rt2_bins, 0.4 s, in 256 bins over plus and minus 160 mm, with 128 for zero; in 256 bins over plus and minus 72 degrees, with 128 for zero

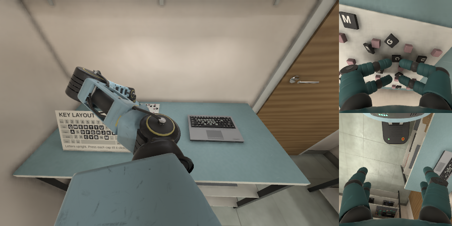R 284 -6 1236, 0 0 -100, 0 100 0, 112, tips 19 -66 131, 19 66 131, -19 66 131, -19 -66 131. L -40 745 808, 3 28 -96, -100 8 0, 11, tips 19 14 109, 19 -14 109, -19 -14 109, -19 14 109. Base. Head 77 42. Camera 69 84 1375, 16 72 -68, 98 -22 0

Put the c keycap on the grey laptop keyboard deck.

0 128 128 128 128 128 128 0 128 128 128 128 128 128 128 128 128 128 128 128 128 127 128 128 128 128 252 128 126 128 128 131 128 128 133 128 128 123 128 128 128 128 128 128
